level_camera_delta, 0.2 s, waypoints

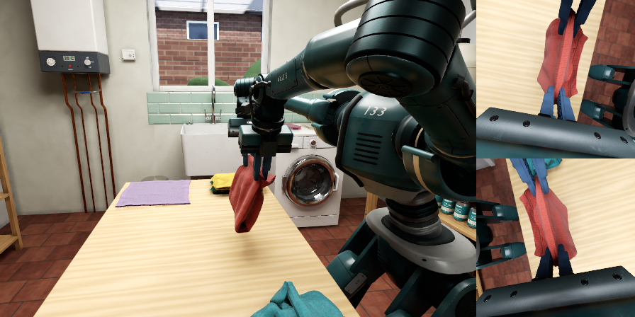R 34 211 758, 4 94 -33, -99 -1 -15, 11. L 55 208 639, -5 95 31, 99 1 15, 8. Base. Camera 1230, 0 26 97, 100 -1 0

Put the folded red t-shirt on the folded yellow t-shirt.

R499500501500499500496 L500500500500500500496 B500500500
